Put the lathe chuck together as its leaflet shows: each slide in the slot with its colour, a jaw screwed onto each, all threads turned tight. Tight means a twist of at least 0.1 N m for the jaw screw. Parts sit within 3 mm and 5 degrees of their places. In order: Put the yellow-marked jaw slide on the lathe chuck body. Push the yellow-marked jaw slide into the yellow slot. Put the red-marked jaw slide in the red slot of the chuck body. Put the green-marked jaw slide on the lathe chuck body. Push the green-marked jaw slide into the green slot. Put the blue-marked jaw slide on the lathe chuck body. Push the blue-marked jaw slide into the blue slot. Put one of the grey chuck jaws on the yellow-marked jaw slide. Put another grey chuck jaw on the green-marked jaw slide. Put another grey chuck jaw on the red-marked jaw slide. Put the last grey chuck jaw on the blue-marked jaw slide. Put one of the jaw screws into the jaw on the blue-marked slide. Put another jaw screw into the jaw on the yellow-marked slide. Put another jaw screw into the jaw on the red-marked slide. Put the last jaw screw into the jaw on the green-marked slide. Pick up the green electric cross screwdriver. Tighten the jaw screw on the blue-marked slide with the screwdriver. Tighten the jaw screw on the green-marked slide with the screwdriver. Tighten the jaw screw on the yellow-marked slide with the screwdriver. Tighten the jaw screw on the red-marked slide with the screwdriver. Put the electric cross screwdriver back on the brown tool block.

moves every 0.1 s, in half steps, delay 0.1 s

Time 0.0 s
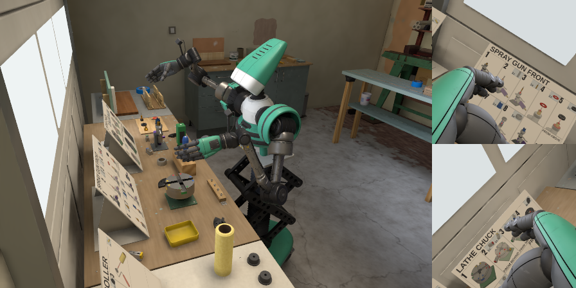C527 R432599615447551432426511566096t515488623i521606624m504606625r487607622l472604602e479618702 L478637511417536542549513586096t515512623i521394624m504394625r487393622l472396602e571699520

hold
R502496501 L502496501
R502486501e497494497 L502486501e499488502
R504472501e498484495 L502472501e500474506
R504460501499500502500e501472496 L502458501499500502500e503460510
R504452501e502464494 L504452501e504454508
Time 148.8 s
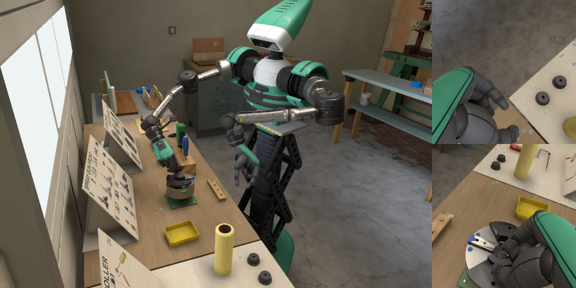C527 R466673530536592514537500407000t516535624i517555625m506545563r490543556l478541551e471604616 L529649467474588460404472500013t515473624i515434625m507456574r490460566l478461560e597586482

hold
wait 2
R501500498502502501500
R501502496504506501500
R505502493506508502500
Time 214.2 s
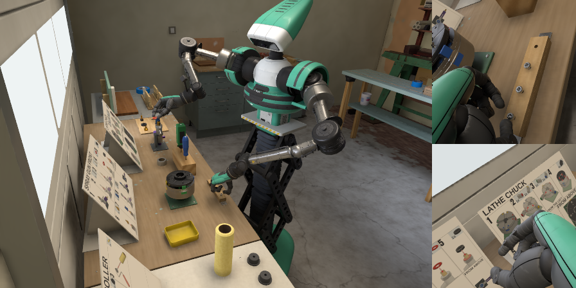C527 R440630570449557435421500562008t515531625i516563625m506543574r490540566l478539559e467572660 L512702523500600500591500460007t517469606i518437608m507456574r490460566l479461559e603614486

hold
hold
hold
L501498498t500495500i501505500
L501498496
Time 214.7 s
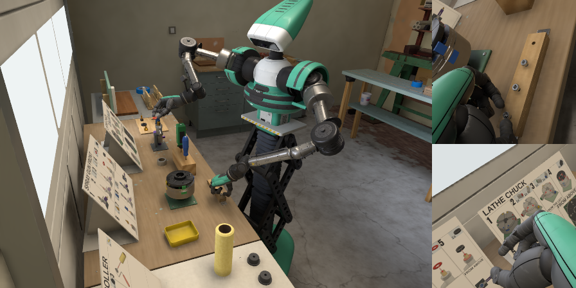C527 R440630570449557435421500562008t515531625i516563625m506543574r490540566l478539559e467572660 L512704523500600500592500460007t517469606i518437608m507456574r490460566l479461559e602615486

Li501505500
Li500505500
Lt500499500i500505500
Li500501500
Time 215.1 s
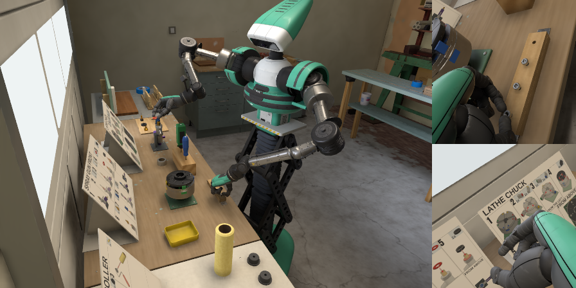C527 R440630570449557435421500562008t515531625i516563625m506543574r490540566l478539559e467572660 L512704523500600500592500460000t517465606i519444608m507456574r490460566l479461559e603615486

Lt500500499i500501499m500500499r500500499
L500500500m500500497r500500498l500500498
Lt500499499i500503499r500500497
Lm500500497l500500498
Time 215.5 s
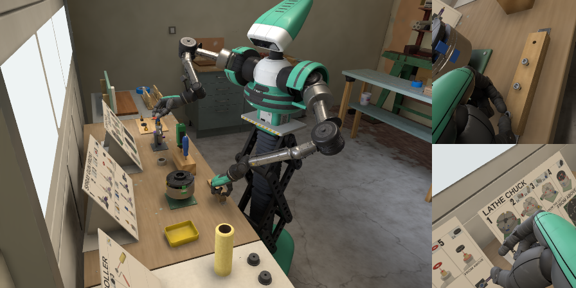C527 R440630570449557435421500562008t515531625i516563625m506543574r490540566l478539559e467572660 L512704523500600500592500460000t517465606i519445608m507456572r490460565l479461558e603615486

Lr500499498l500499498
hold
L500496500m500500499
L496476499
L490450499
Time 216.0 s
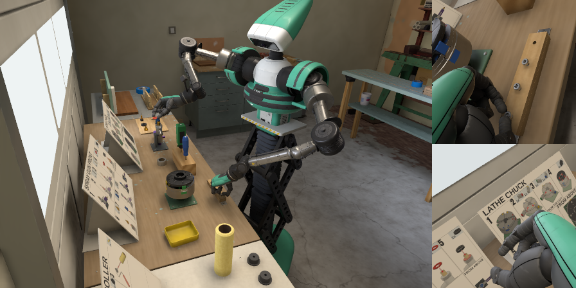C527 R440630570449557435421500562008t515531625i516563625m506543574r490540566l478539559e467572660 L512704523500600500591500460000t517465606i519445608m507456570r491459562l479460556e603615486

L477426498
L466412499e489464488
L453398496e477458488
L441392494
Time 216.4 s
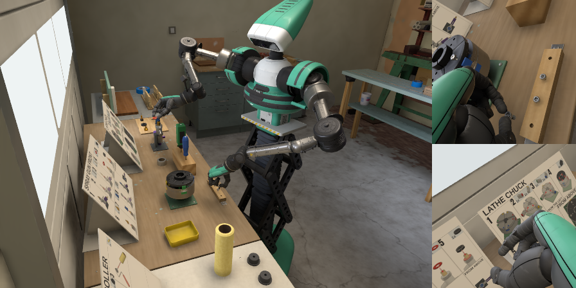C527 R440630570449557435421500562008t515531625i516563625m506543574r490540566l478539559e467572660 L508690522500600500591500460000t517465606i519445608m507456569r491459562l479460556e602610485

L425394495
L415408496
L396436494
L382468491
